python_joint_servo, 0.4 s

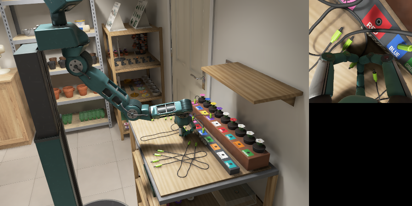R joints 17 36 63 44 -104 66, 594 -57 26, 25 7 -97, 20 -98 -2, 3, tips 0 -14 136, 5 3 135, -8 5 136. Torso joints 715. Base. Camera 115 -1185 808, 23 87 -43, 96 -28 -5
arm.servo_j([0.292, 0.624, 1.099, 0.763, -1.820, 1.144])
arm.gripper.move(0.003)
arm.move_thumb(0.000, -0.014, 0.136)
arm.move_index(0.005, 0.003, 0.135)
arm.move_middle(-0.008, 0.005, 0.136)
torso.move(0.715)
base.move(0.000, 0.000, 0.000)

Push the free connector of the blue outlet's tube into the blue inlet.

arm.servo_j([0.292, 0.632, 1.191, 0.783, -1.893, 1.217])
arm.gripper.move(0.000)
arm.move_thumb(0.000, -0.009, 0.133)
arm.move_index(0.001, 0.000, 0.132)
arm.move_middle(-0.001, 0.001, 0.131)
